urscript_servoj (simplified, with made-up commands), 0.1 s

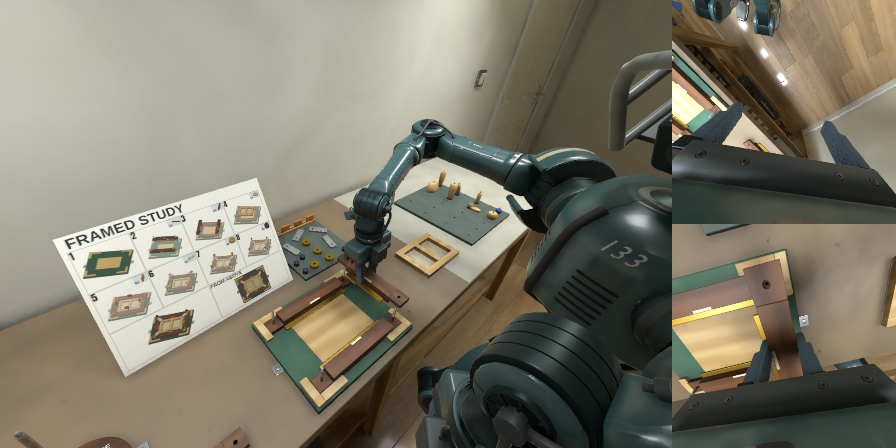R joints 96 39 -106 107 -86 81 107, 421 -158 903, -7 -3 -100, -66 -75 7, 33. L joints -20 123 29 124 119 -78 44, 349 290 1056, 0 0 -100, 0 100 0, 110. Torso joints 382. Base. Camera 469 396 1432, 6 -82 -57, -99 -11 6
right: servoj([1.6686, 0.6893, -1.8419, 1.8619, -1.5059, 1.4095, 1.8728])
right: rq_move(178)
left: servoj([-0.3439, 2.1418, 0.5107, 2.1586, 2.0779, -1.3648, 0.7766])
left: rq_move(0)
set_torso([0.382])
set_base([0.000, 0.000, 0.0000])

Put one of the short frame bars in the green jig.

right: servoj([1.6595, 0.6833, -1.8440, 1.8590, -1.5113, 1.4022, 1.8811])
right: rq_move(205)
set_base([0.000, 0.000, 0.0004])
